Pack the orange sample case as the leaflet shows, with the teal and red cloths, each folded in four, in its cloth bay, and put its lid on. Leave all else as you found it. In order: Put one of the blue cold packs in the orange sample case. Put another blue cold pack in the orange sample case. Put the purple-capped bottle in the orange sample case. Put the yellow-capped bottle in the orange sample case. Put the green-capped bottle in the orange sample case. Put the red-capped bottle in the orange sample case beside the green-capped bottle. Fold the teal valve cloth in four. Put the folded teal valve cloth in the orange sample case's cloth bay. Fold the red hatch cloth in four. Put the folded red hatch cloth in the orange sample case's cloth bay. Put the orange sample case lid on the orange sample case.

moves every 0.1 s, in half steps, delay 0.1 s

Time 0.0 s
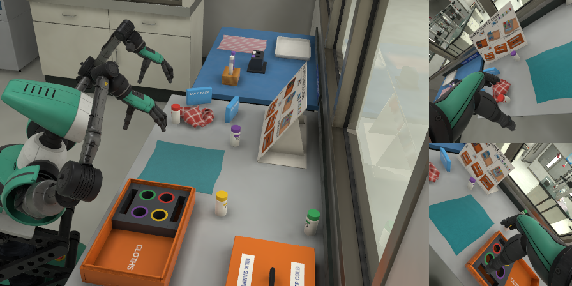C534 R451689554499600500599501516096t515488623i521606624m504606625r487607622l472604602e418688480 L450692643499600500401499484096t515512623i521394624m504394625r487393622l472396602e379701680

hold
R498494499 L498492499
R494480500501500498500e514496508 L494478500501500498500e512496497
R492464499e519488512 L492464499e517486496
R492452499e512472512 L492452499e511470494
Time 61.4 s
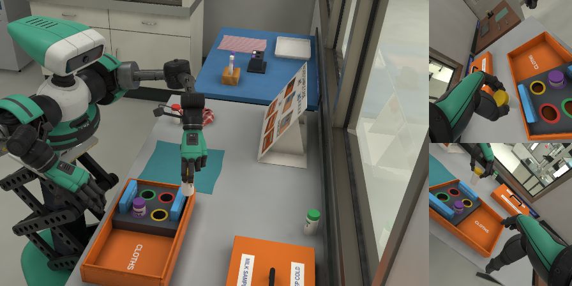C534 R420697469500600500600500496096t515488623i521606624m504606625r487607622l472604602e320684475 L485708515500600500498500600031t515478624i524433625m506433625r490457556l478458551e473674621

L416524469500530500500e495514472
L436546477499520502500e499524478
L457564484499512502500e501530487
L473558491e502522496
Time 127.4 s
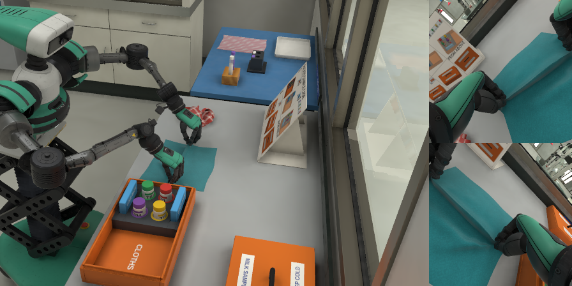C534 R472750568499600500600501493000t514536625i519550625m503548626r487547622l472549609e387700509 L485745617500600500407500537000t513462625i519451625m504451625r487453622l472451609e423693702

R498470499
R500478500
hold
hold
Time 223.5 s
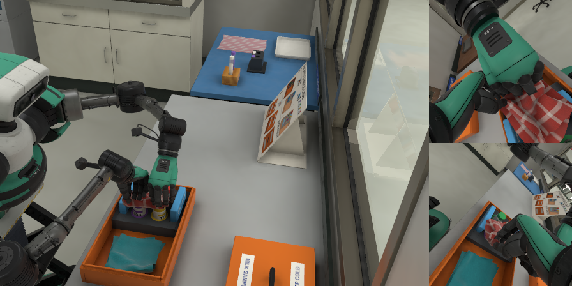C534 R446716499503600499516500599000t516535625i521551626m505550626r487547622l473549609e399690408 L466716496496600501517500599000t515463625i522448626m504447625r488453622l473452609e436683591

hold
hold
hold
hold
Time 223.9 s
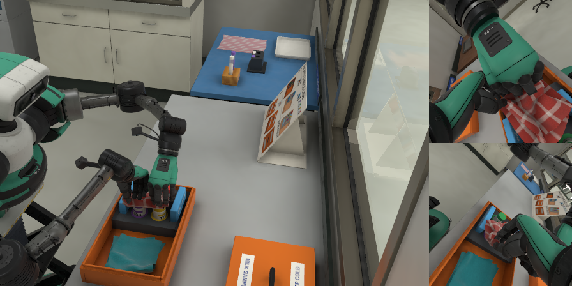C534 R446716499503600499516500599000t516535625i521551626m505550626r487547622l473549609e399690408 L466716496496600501517500599000t515463625i522448626m504447625r488453622l473452609e436683591

hold
R496506490 L494504489
R489512476 L489512476
R482522455 L482524455
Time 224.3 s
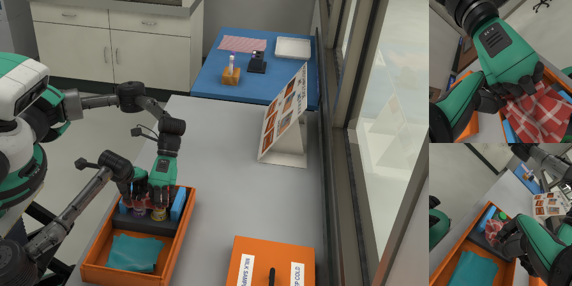C534 R445718497503600499516500599000t516535625i521551626m505550626r487547622l473549609e397691406 L465718494496600501517500599000t515463625i522448626m504447625r488453622l473452609e436683589

R481532442 L479532441
R482536434 L482536434
R485538433 L487538434e510508452
R488538436 L488538436
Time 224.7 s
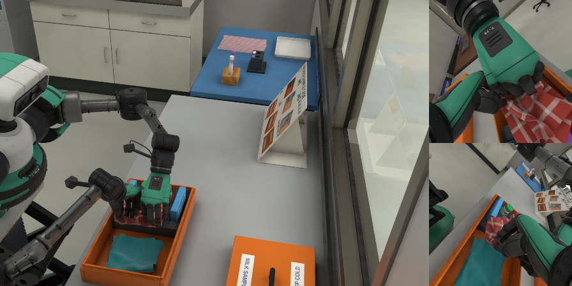C534 R441725484504600499517500599000t516535625i521551626m505550626r487547622l473549609e386694398 L461725480496600501517500599000t515463625i522448626m504447625r488453622l473452609e438685580

R490540441 L490538441
R491540449 L491540449
R494540454e461502484 L494540454
R493538460e465498485 L495538461
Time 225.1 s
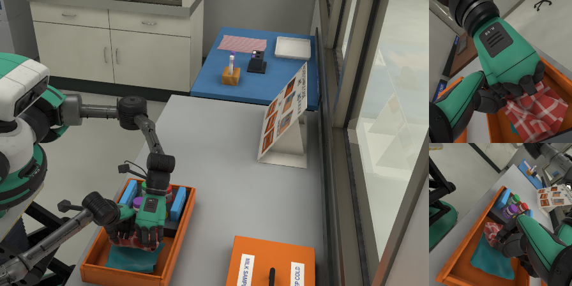C534 R440734472503600499516500599000t516535625i521551626m505550626r487547622l473549609e376696393 L460734469496600501517499599000t515463625i522448626m504447625r488453622l473452609e439689570

R495538465 L494536467
R496536474 L494536474
R496530479 L498530480
R497522486 L498522488
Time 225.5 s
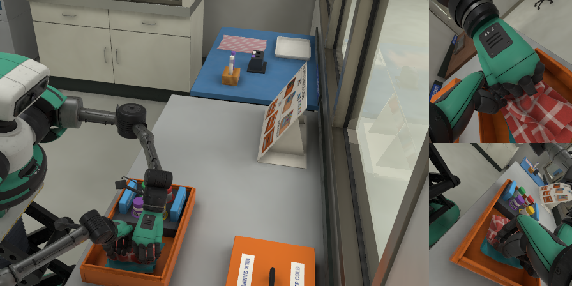C534 R439741466503600499516500599000t516535625i521551626m505550626r487547622l473549609e370697391 L459741463496600501517500599000t515463625i522448626m504447625r488453622l473452609e439692564

R499512493 L498514495
R499506497 L499506497
hold
hold
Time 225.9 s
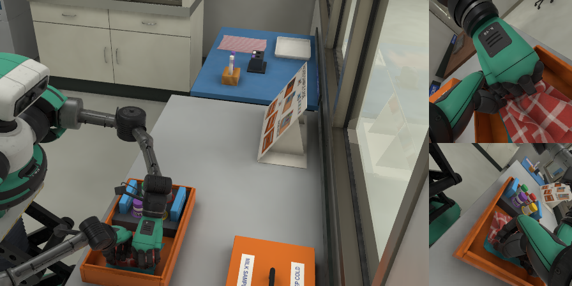C534 R438743465503600499516500599000t516535625i521551626m505550626r487547622l473549609e370697391 L458743462496600501517500599000t515463625i522448626m504447625r488453622l473452609e439693563

L500498500
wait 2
Rt501517494i499492497m500494497r500501500l499502500 Lt501483494i498509496m500503498r499498500l499498500
Rt500508497i500501499m499503498r500507500l498508501 Lt500493497i499500499m500497500r499493500l498492501
Rt499497499i500509500m500508498r499516500l499514501 Lt500505499i499495498m500490500r499481502l499485501
Rt499492500i500513501m500513500r500513500l500515500 Lt500510500i499488500m500489500r500487500l500483500
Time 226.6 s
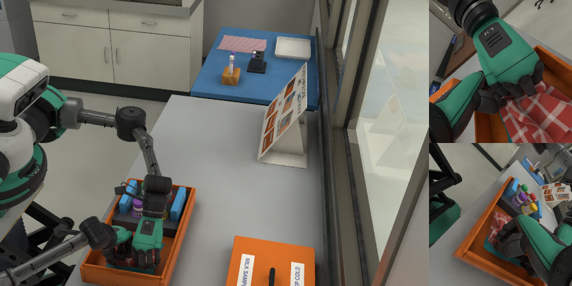C534 R438743465503600499516500599001t516537624i521553625m504553626r487551622l471554610e370697391 L458743462496600501517500599002t515462624i522446626m504445625r487449622l471447610e439693563

Rt499490501i500513500m500513500r501507499 Lt500512501i499486500m500490501r501493499l501491499
Ri500507500m500508501r501506500l501506499 Lt500507500i500492500m500496500r501496499l501494499
Rt500498500i500502500m500503500 Lt500502500
Lr500497500
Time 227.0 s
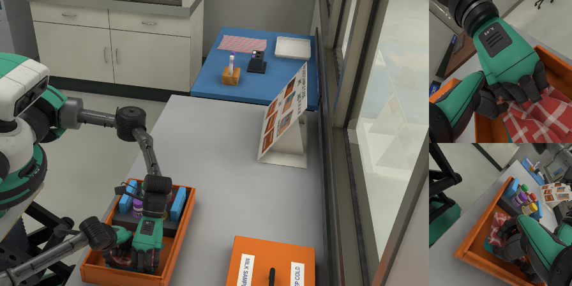C534 R438743465503600499516500599024t515528625i521566626m504566626r488564622l472567609e370697391 L458743462496600501517500599024t515472624i521434625m504435625r488436622l472433609e439693563

R500492500i500499500m500499500r500501500 L498492499
R500480500 L498480499
R497458501 L500458500500498500500e501472503
R497436501 L499434502
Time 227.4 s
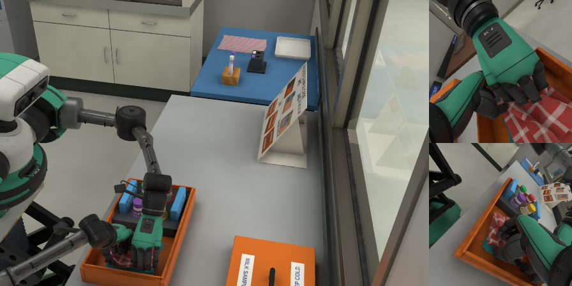C534 R438740465503600499516500599023t515528624i521565626m504565626r488566622l472568609e370697391 L458741462496600501517500599023t515472624i521434625m504435625r488434622l472432609e439693563

R497426497500506500500t500495500i500505500m500505500r500505500l500505500 L500424506500494500500t500506500i500494500m500493500r500494500l500494500
R498430490500512500500t500492500i500508500m500508500r500508500l500508500 L500430511501488498500t500508500i500492500m500492500r500492500l500492500
R499442482502520501500 L501444518501480498500l500494500
R497458477502528501500 L503458523499472497500t500503500
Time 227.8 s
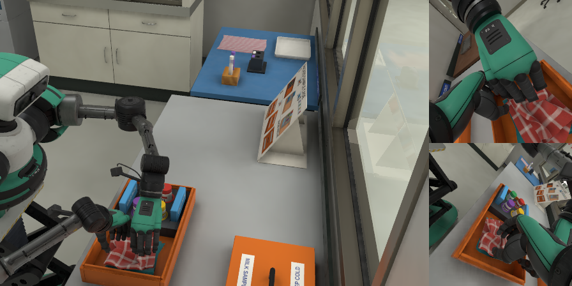C534 R438724463503600499525500597036t515521624i521572626m504572626r488573622l472575609e368692390 L459725464497600501507499600037t515479624i521427625m504428625r488427622l472425609e439683567

R494468474501532503500t500499500 L504468528499468497500e497464544
R495470472501534503500 L503472529501466498500e494462541
R495472472502534501500 L503472529500464500500e493464538
R495472472502534501500 L503472529500466500500
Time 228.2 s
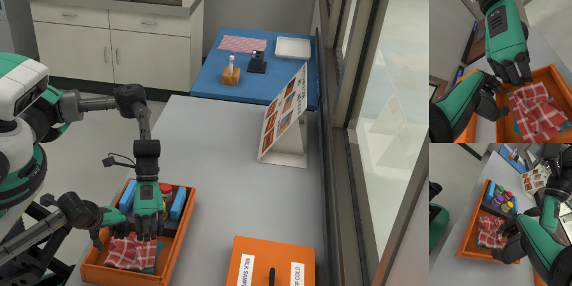C534 R437718457502600500548499588038t515520624i521573626m504573626r488574622l472575609e360689388 L460718470499600500482500598038t515480624i521427625m504427625r488426622l472425609e438675576

R495474472501534503500 L503474529501466498500
R496474472499532502500 L504474528501468498500
R496480479499526502500 L501480522501474498500
R497486486500516500500 L501486513501482498500
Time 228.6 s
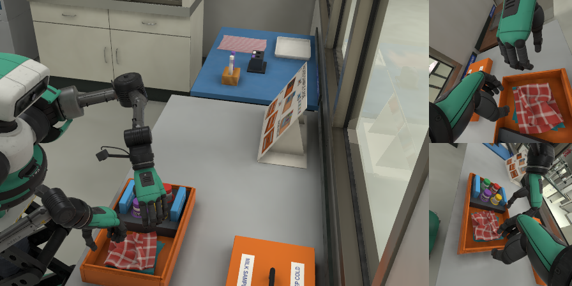C534 R436713451500600500567500575038t515520624i521573626m504573626r488574622l472576609e354687387 L461713476500600500460500592038t515480624i521427625m504427625r488426622l472425609e436670581

R499492491500510500500 L501492507501490498500
R500496496500504500500 L501496503
hold
hold
hold
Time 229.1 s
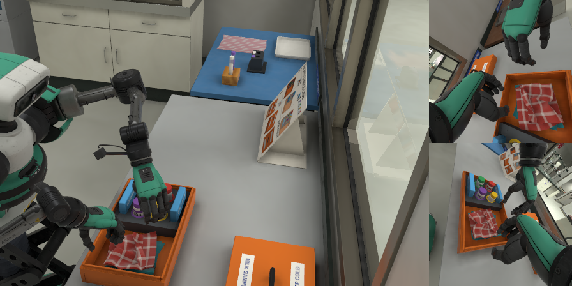C534 R436712450501600500570500572038t515520624i521573626m504573626r488574622l472576609e353686387 L461712476501600500456500590038t515480624i521427625m504427625r488426622l472425609e436669582

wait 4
R502500505t500503500i500497500m500499500r500498500l500498500 L499498517500498500500t500503500i500497500m500497500r500497500l500497500
R504498510t500508499i500495499m500498499 L501496539500494500500
R506498518t500503500i500498500 L503494569499490502500e482496564
R507498525t500499500i500501500m500499500 L507492592499488502500e473496580
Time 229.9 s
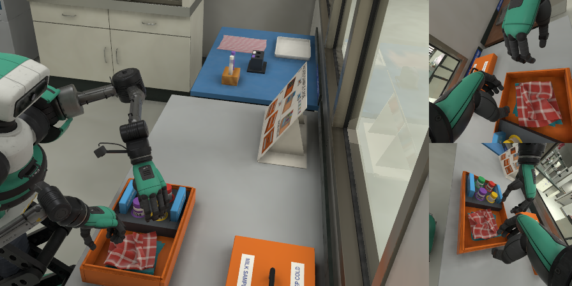C534 R436712451500600500570500572033t515523624i521571625m504572625r488572622l472574609e354687387 L461712480501600500454500589043t515482624i521424625m504425625r488424622l472422609e435669586

R508500527 L508490605500486500500
R510500528 L507490607502486501500
R512500529500506500500e526496505 L507490607502486501500
R511504531500512500500 L507490607502486501500
